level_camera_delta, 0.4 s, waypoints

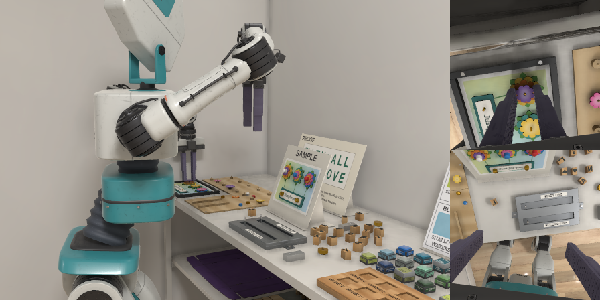R 80 144 1433, 0 100 0, 16 0 -99, 128. L -148 422 1994, 2 100 -2, 90 -1 43, 27. Base. Camera 448, 0 15 99, 100 0 0

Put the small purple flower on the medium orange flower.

R500500500 L500505500500500500510 B500500500
